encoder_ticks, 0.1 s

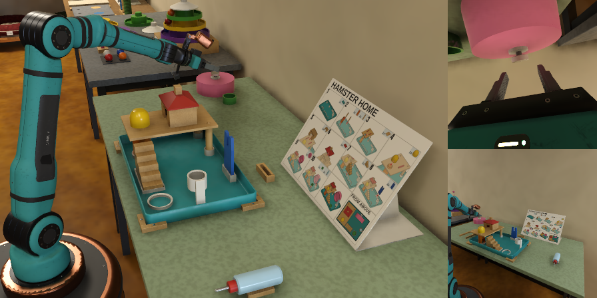R joints -19 13 101 -83 26 95, 923 190 108, 89 -15 -42, 17 99 0, 61. Base. Camera -215 -1269 739, 56 68 -48, 77 -64 0
1835,2196,3198,1107,2341,3127,61,0,0,2048

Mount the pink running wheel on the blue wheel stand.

1840,2212,3202,1064,2335,3173,61,0,0,2048
